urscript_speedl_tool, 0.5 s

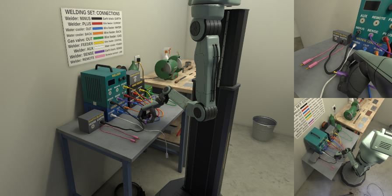R -9 647 1181, -15 90 -41, -94 0 34, 1, tips 22 41 128, 26 68 131, 8 53 79, -13 50 71. Base. Camera 1480, 0 37 93, 100 0 0

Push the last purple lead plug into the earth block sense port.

speedl(in_tool([0.005, 0.000, -0.010, 0.00, 0.00, 0.00]), a=5)
rq_move(255)
set_thumb([0.001, 0.004, -0.004])
set_index([0.001, -0.004, -0.003])
set_middle([0.000, 0.001, -0.003])
set_ring([0.000, 0.003, -0.008])
set_base([0.000, 0.000, 0.000])
